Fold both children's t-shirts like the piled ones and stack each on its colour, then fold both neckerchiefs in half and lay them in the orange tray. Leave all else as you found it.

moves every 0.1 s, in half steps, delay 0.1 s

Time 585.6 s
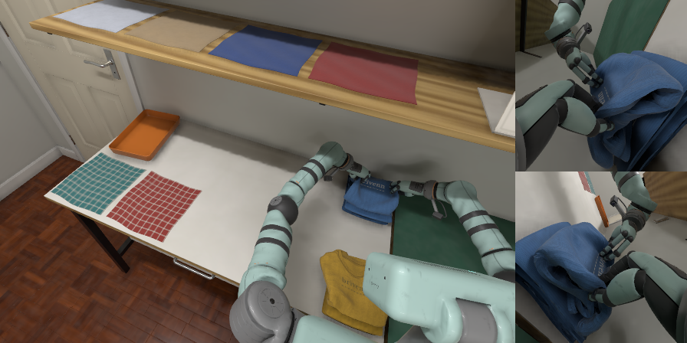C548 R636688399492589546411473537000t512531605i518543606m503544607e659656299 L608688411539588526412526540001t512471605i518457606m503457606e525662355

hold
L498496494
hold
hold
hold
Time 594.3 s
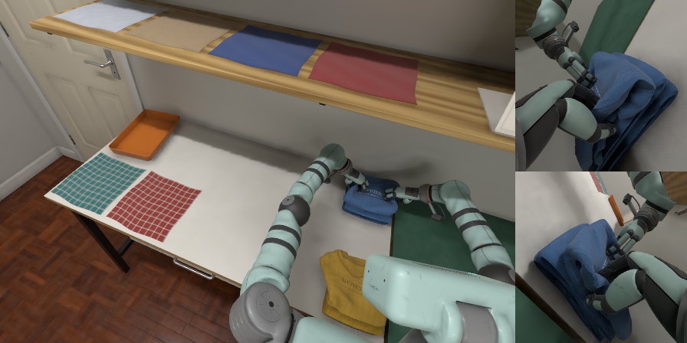C548 R637697395495595530409483538030t513518604i517560605m503561605e653655303 L605697409525595518410516541029t513482604i517441605m502439605e533658354

R501500494495500492500t500498500i500509499m500502500 L493500497501500509500t500502500i500490499m501498500
R501498494495500492500 L495498496501500509500
R501498494496500493500m500499501 L494498494503500508500
R500498493496500493500i500503501 L494498494503500508500i501497501m500501500
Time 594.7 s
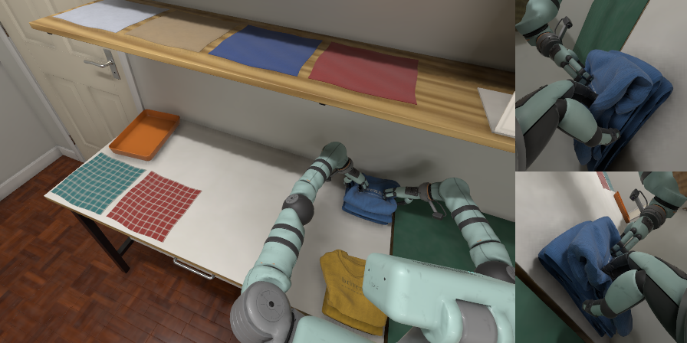C548 R638697395499596527408489538037t513516604i517566604m503564605e651654304 L604697410520596518410511541036t513484604i517434604m504437605e536656353

R503498493497500492500i501502501m501498500 L492498495503500508500i501499501
R507498493i501500502m501497500 L491498497i501501501
R512500490i501499501 L484498498i501502501m500501500
R514500488i500497501m500496500 L481498500i501504501
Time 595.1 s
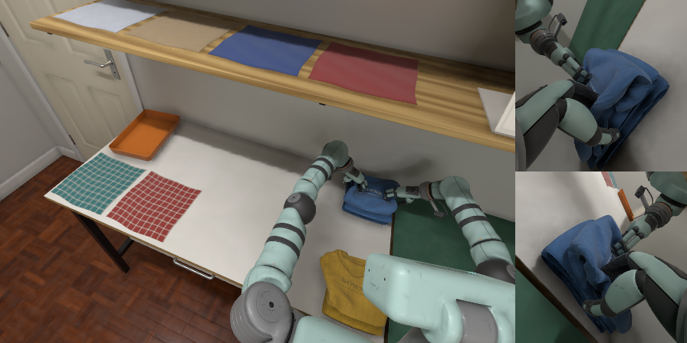C548 R639697394503597526408492538038t513516604i518569605m504564606e651653305 L603697410516597519409507542038t513484604i518431605m504437605e537654353

R514498488i500494500 L481498500i500506501
R516498487i500492500m500497499 L481498500i500508500m500502500
R516498487i501491500 L481498500i500508500
R517498489i501490499m500498499 L481498500i500509500
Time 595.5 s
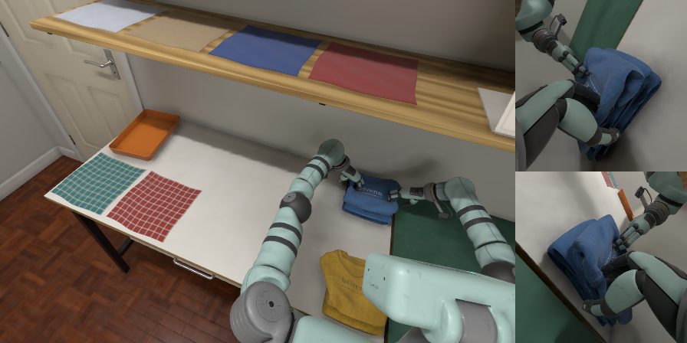C548 R642696393503597526408492538037t513516604i518568606m504562605e653653303 L599696412516597519409507542037t513484604i518432606m504438605e534655354

R512498490499500498500i500491499m499500500 L481498500i500509499
R506498491i500493499m500501500 Li500508499
L492498495i500506499m500499500
Rm500501500
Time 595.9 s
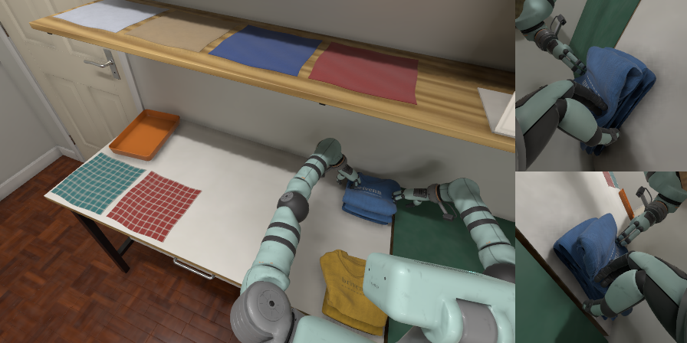C548 R645696392503597525408493538032t513516604i518559605m503561605e655653302 L597696413516597519409507542032t513484604i518440605m504439605e532655354

Ri500503500 L495496492
Ri500504500 Li500501500
Li500499500
hold
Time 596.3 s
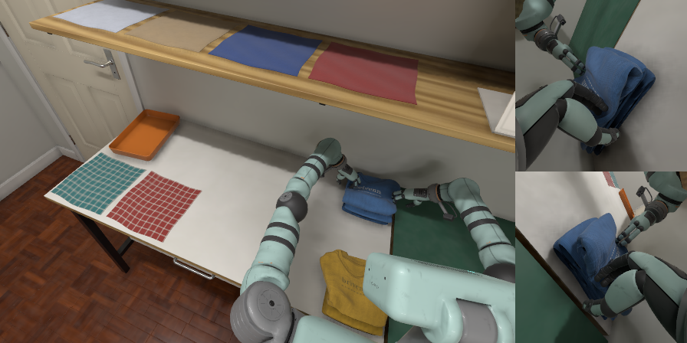C548 R645696392503597525408493538033t513516604i518561605m503562605e655653302 L597696413516597520409507542032t513484604i518442605m504438605e531655355

Li500498500
L496498491i500498500
R497498492 L495498489i500498500
L496498491i500498500
hold
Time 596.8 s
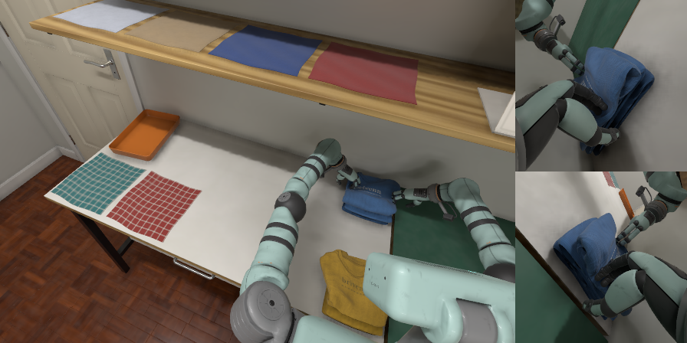C548 R645696392503597525408493538034t513516604i518562605m503562605e655653302 L597697412516597520409506542033t513484604i518439605m504438605e530656355

Li500498500
hold
R498492494 L496492493
R500480493 L493480493i501499500
R502468492 L490468495
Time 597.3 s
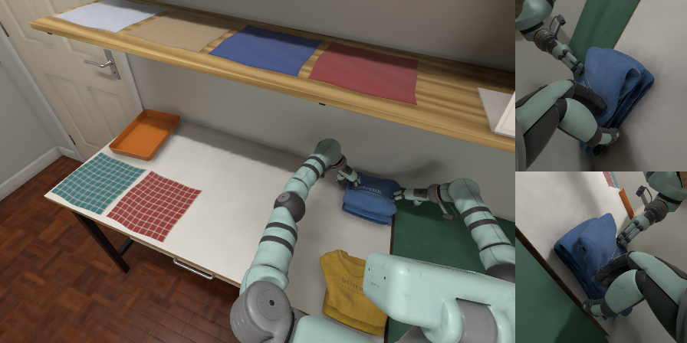C548 R645696392503597525408493538034t513516604i518562605m503562605e656653302 L597696412516597520409507542034t513484604i518438605m504438605e530656355

R502462489 L490462495
R504462488 L488462493
R505464490 L488464493i499501500
R501464487 L489466490
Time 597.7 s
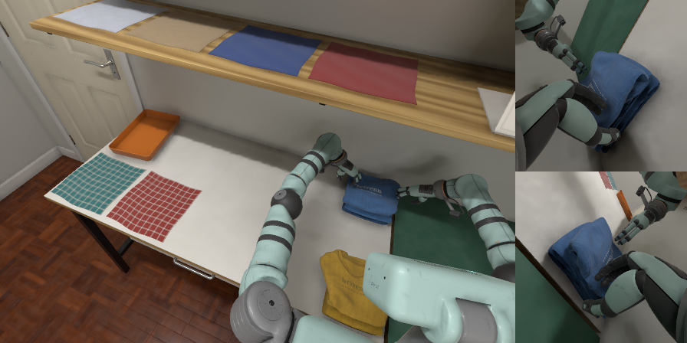C548 R646688390503597525408493538034t513516604i518562605m503562605e658649301 L595688412516597520409506542034t513484604i518437605m504438605e526653356

R489468476 L488470474
R479472464 L487472458e449512510
R475474459e537488469 L487474451e448508508
R475474459 L487474451
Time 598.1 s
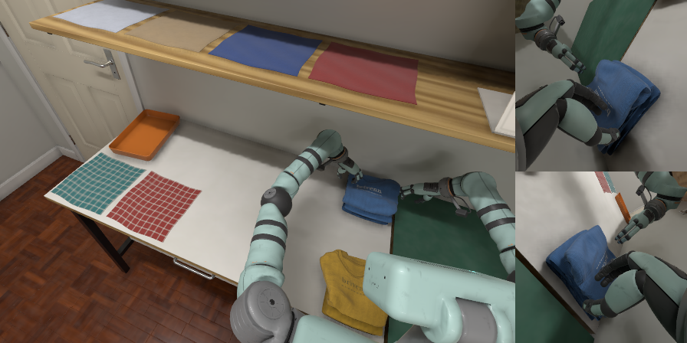C548 R644682385504597525408494538034t513516604i518562605m503562605e667646294 L593682407516597520409506541034t513484604i517438605m504438605e515655358

R474474460 L485474452
R478480467 L488478460
R490488480 L494488476
hold
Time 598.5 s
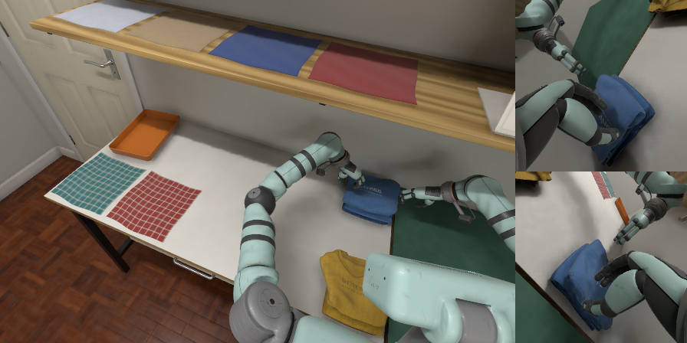C548 R639678378504597525408494538034t513516604i518562605m503562605e671644289 L590678398516597520409506541034t513484604i517438605m504438605e508656359

hold
hold
hold
R498496497
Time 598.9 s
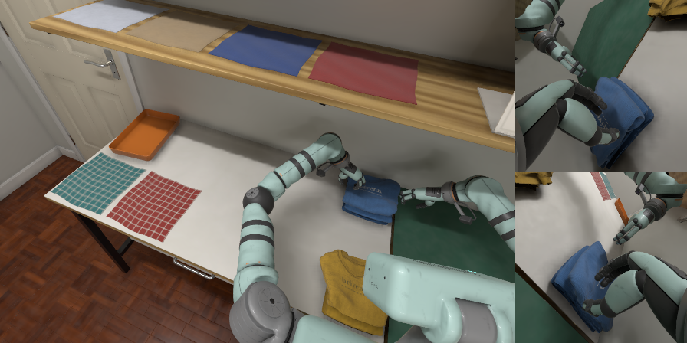C548 R639678378503597525408493538034t513516604i518562605m503562605e672644289 L590678398516597520409506542034t513484604i517438605m504438605e507656359

R499496498 L500496500
L499496503
hold
hold
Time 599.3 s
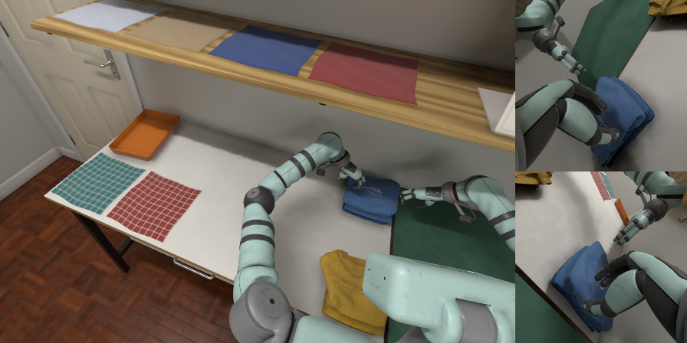C548 R639677378503597525408493538034t513516604i518562605m503562605e672644289 L590677398516597520409507542034t513484604i517438605m504438605e508656359

hold
R487508509497500502500 L512508497497498502500
R474520519492500503500 L528520499492498503500
R470526524492500503500 L533526500491498504500
R470526524492500503500 L534526497492498503500
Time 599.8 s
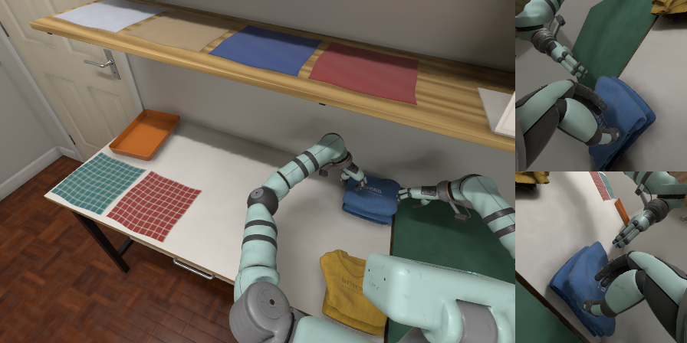C548 R636680380502598522408493538034t513516604i518562605m503562605e668645292 L593680398515597517409507541034t513484604i517438605m504438605e512656358

R469524522492500503500 L533524495492498503500
R470522520492500503500 L528522496492498503500
R482520509 L516520495
R493518497 L502516492500498500500
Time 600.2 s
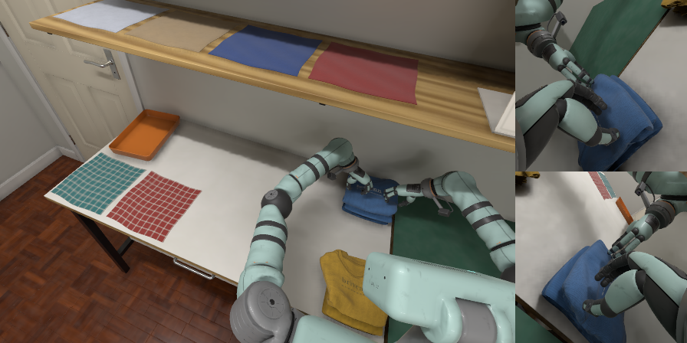C548 R630687386499599515408494538034t513516604i518562605m503562605e658648300 L601687398512599510408507539034t513484604i517438605m504438605e522657357

R495514492 L496514491
R496514491 L496516491
R496516491 L496516491
R496516491 L496514491
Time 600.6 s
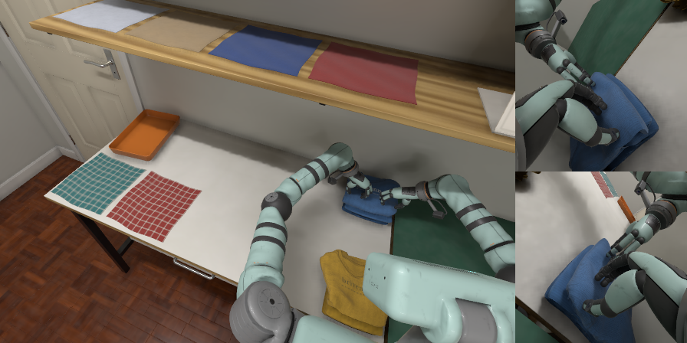C548 R629691385499599515408494539034t513516604i518562605m503562605e659650300 L601691397512599510408507538034t513484604i517438605m504438605e521659357

R498512489 L496512491
R497508488 L495508489
R496506486 L494506487
R494504487 L494506487
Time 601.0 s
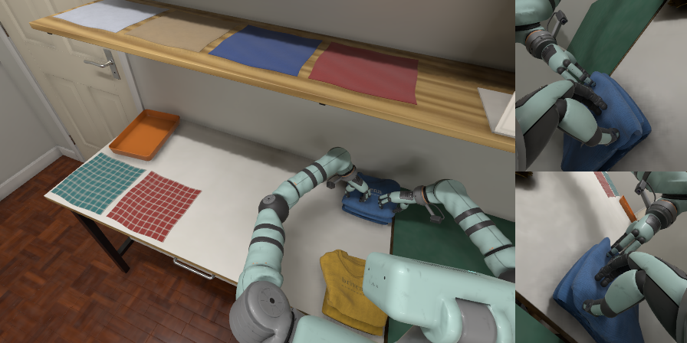C548 R628694384500599515408494539034t513516604i518562605m503562605e661652298 L600694395512599510408507538033t513484604i517438605m504438605e519662357

R494506487 L494506487
R495506489e502502499 L495506489
R495504489 L496504491
R496502491 L496502491i501499500
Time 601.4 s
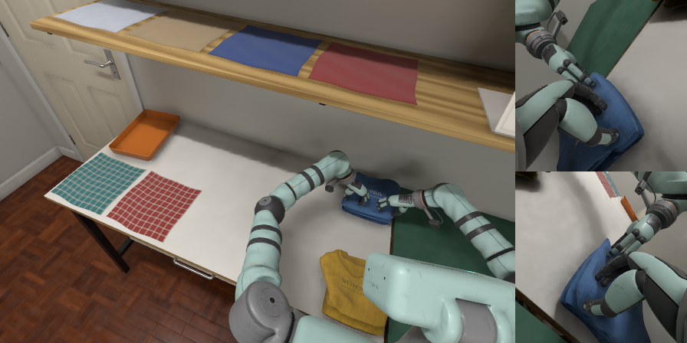C548 R627696382500599515408494539034t513516604i518562605m503562605e663653296 L600696393512599510408507538033t512484604i517438605m504438605e516664357

R496500491i499501501 L496502491
R497500492 L495502492
R498500494 Lt503499501i500500501
Rt500501500 L498500497t504499501
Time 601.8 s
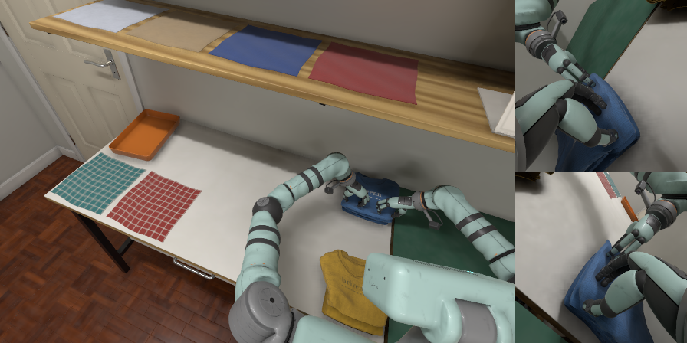C548 R627697380499599515408494539034t512516604i517563606m503562605e664653295 L599696392512599510408507538034t510484604i518437605m504438605e515665357

Ri501500500m500501500
Lt505500500
Rt501500500
R501492497 L499494498
R501478497 L498482497t505499500i500501499
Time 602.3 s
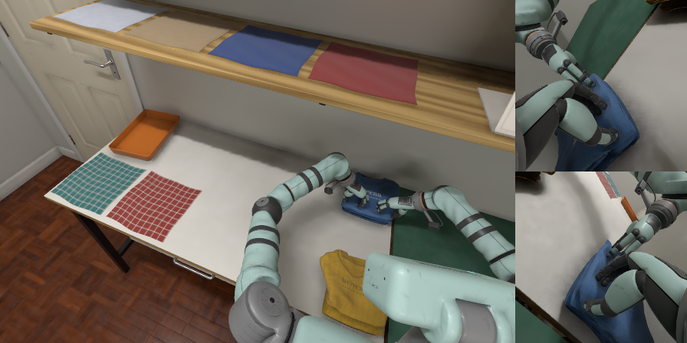C548 R627697380499599515408493539034t513516604i517563606m503563605e665653295 L599696391512599510408507538034t512484605i518437606m504438605e514665357

R501470497 L496472498
R499468496m500499500 L496466498
R499466496 L496466498t498500500
R501466497 L496468498i500499500
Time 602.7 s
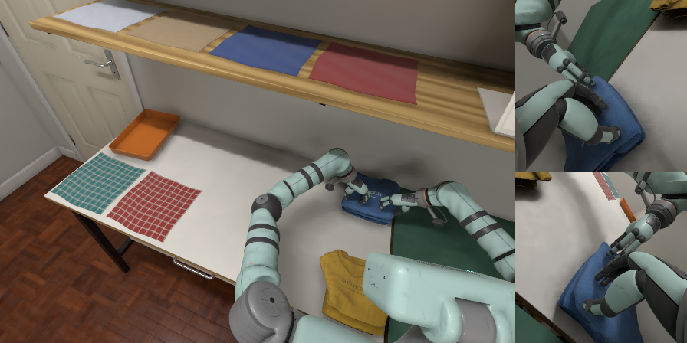C548 R627690380499599515408494539034t513516604i518563606m503562605e665650295 L598690392512599510408507538033t516483605i518438605m504438605e514662357

R503466483 L487466492t497500500
R506462462 L471462478
R505458449 L460458469
R504458445e532476465 L456458466
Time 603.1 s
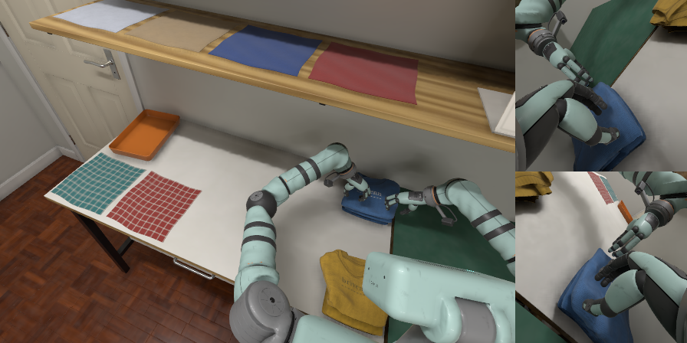C548 R628683375500599515408494539034t513516604i518563606m503562605e669647292 L594683389512599510408507538033t513483605i518438605m504438605e510659358

R505458446e529474464 L456458466
R507458448e525478465 L458458468
R508460450e523480466 L459460470
R507460448 L458460468
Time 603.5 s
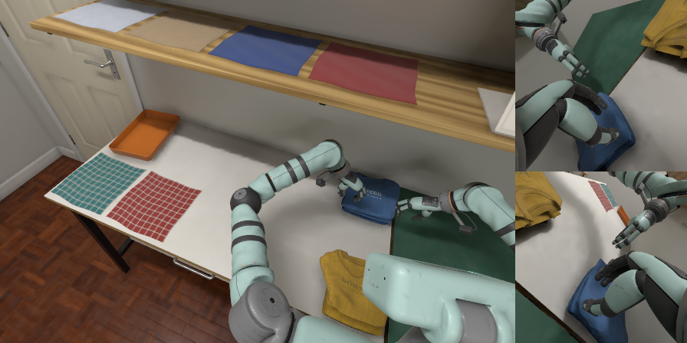C548 R630674363500599516408494539034t513516604i518563606m503562605e676641283 L585674382512599511408507538033t513483605i518438605m504438605e498656358

R504470462 L469470475
R501484483
R499496496 L498496497
L500498500
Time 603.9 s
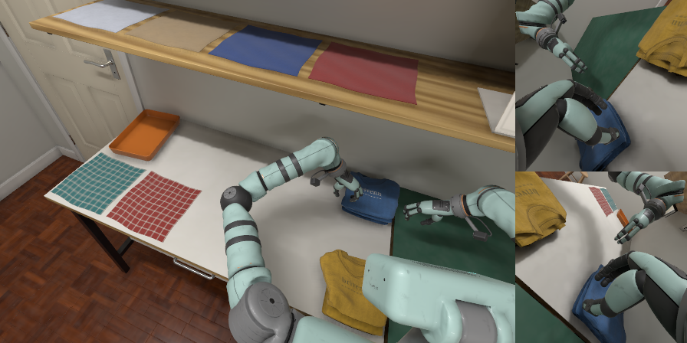C548 R631670357500599515408494539034t513516604i518563606m503562605e680637277 L580670378512599510408507538033t513483605i518438605m504438605e492653357

hold
hold
B499500500
B490501500
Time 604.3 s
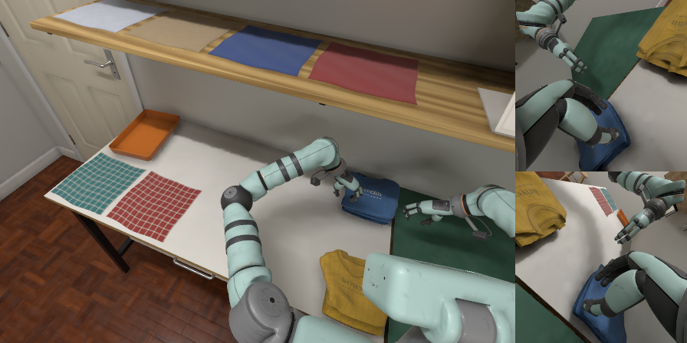C548 R631670357500599515408494539034t513516604i518563606m503562605e680637277 L580670378512599510408507538033t513483605i518438605m504438605e492653357

B475501500
B461502500
B451503501
B447503501
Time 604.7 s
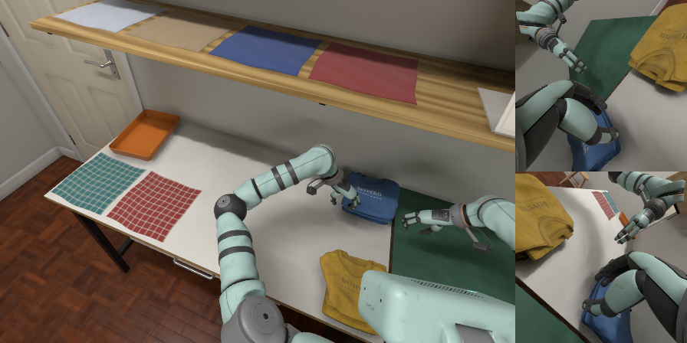C548 R625670346499599515408494539034t513516604i518563606m503562605e676637267 L574670367512599510408507538033t513483605i518438605m504438605e487653348

B448503501
B455502500
B467502500
B482501500
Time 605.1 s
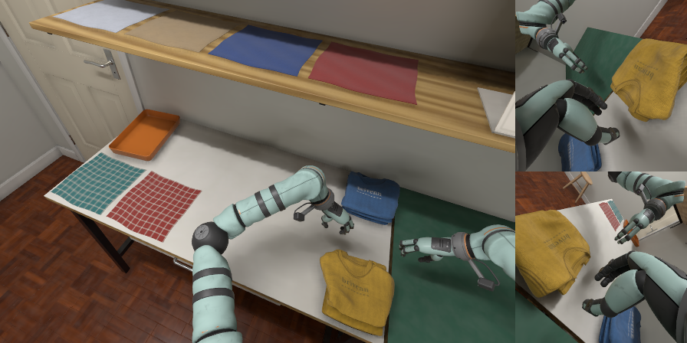C548 R615669325500599515408494538034t513516604i518563606m503562605e666637248 L564669346512599510408507538033t513483605i518438605m504438605e478653328

hold
hold
hold
hold
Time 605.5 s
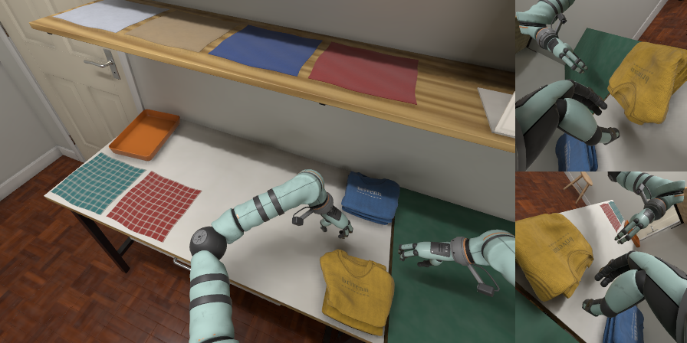C548 R615671325499599515408494538034t513516604i518563606m503562605e663638244 L564671346512599510408507538033t513483605i518438605m504438605e476653324

hold
hold
hold
hold
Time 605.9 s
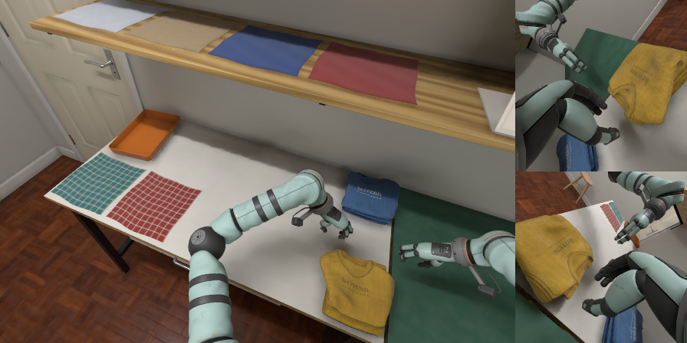C548 R614670323500599515408494538034t513516604i518563606m503562605e664637243 L563670344512599510408507538033t513483605i518438605m504438605e475653324

hold
hold
R494502499498514501500t500505500i500495500m500496500 L501502494500486500500t500496500i500504500m500505500
R491508501498528501500t500510498i500492498m500497499 L503508493497472499500
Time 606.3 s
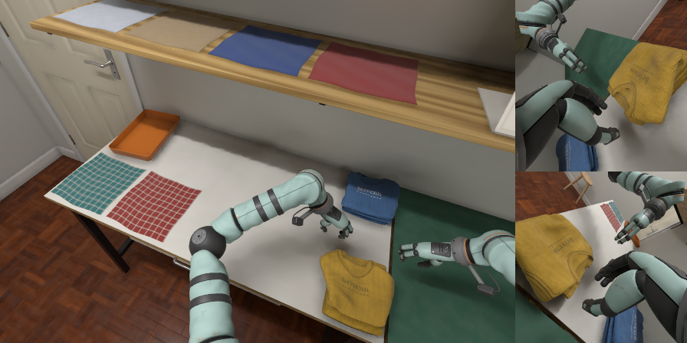C548 R614670324500599514410494542032t513517604i518561606m503561605e664637243 L564671345511599510406507534031t513482605i518438605m504439605e475653324

R491510501498532501500t499501500i500497500m500499500 L506512494496468501500i500504500
R491512501498532504500t500505499i500495499m500498500 L506512494496468501500t501491498i500505499m500503499
R491512501498532504500t501517495i499488497m500494499 L506512494496468501500t500499500i500501500m500501500
R491510501497532502500t500501500i500499500m500500501 L506512494496468501500
